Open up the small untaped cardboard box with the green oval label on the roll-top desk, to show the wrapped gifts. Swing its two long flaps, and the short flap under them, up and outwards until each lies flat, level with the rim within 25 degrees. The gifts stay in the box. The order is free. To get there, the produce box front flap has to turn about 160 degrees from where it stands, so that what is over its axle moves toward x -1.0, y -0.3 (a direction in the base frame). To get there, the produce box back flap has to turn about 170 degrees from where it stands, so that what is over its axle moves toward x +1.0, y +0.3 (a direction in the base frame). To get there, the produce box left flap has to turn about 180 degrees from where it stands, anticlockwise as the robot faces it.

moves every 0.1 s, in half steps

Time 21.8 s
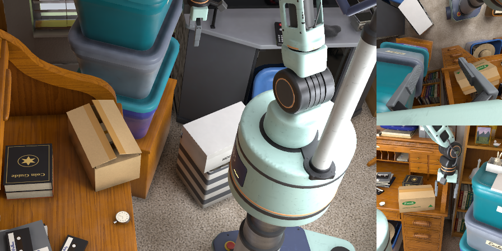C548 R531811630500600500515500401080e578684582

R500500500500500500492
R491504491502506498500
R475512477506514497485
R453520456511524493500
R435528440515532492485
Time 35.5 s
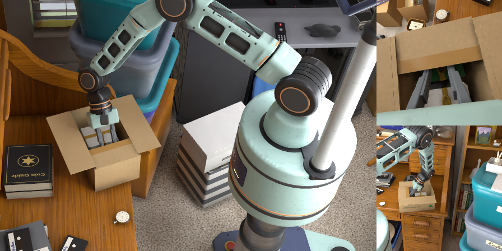C548 R472870552524582448410500457030e515746589

R502452496e514464500
R506436487504500500500e519444492
R511428475508500503500
R519430462517498508500
R524438453525500511500
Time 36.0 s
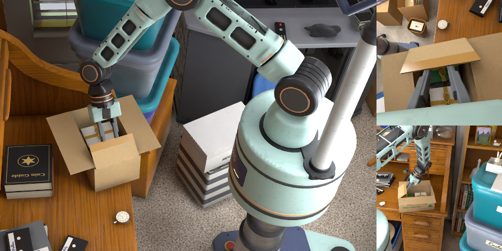C548 R474857548522586454410500456030e518733586

R529452443531500514500
R532466437532500516500
R534486434534500516500
R534504434534500516500
R532522435534500516500
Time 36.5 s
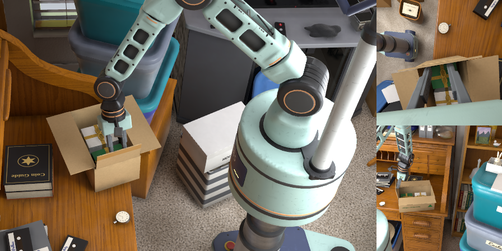C548 R481853535512596475410500456030e522716565

R529536443532500518500
R524550455532500516500
R518556466530500516500
R511552479525500513500
R505544489519500510500
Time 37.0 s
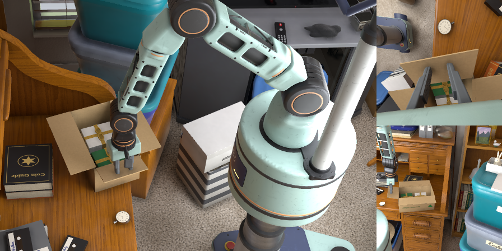C548 R485863527502600496410500456030e520715539

hold
R500514500508500503500
hold
hold
hold
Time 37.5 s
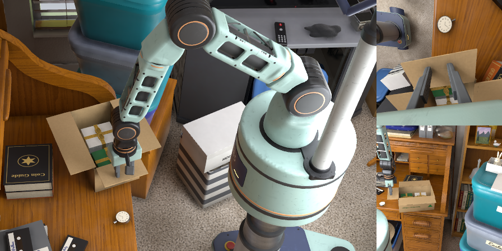C548 R485865527500600500410500457030e519717532

hold
R502476500
R506448501500500500540
R514412504500500500540
R524388505500500500540
R536374506500500500540
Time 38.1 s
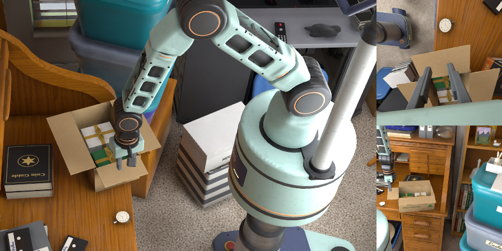C548 R486856527500600500410500457030e527708533

R545374507500500500540
R547394508500500500524e590422523
R543420507e574442521
R530452506e546466516
Re523484507
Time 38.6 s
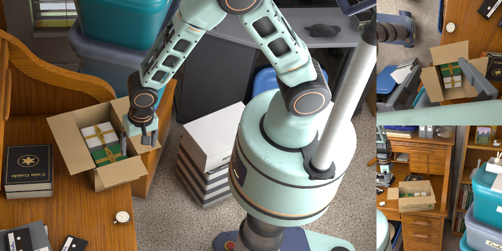C548 R495833529499600500410499457080e544692536

hold
hold
hold
R502498500
hold
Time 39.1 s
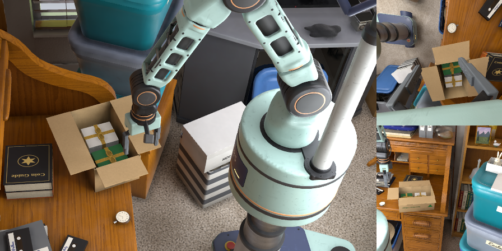C548 R496832528500600500410500456080e545692536

hold
hold
hold
hold
hold
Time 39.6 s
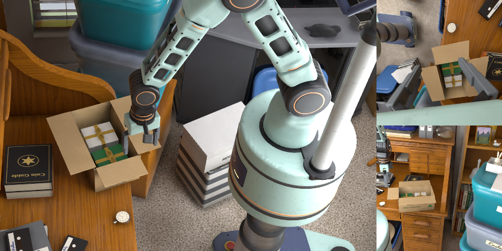C548 R495832529500600500410500457080e545692536

hold
hold
hold
hold
hold
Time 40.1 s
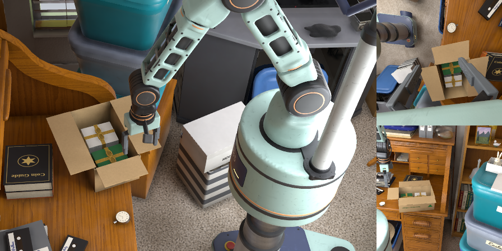C548 R495832529500600500410500457080e545692536

hold
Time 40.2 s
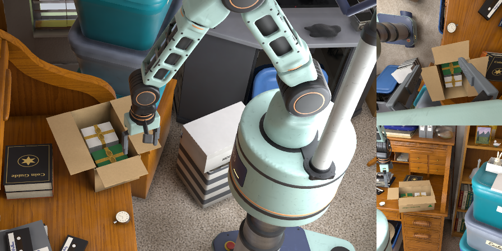C548 R495832529500600500410500457080e545692536

R500498500
done
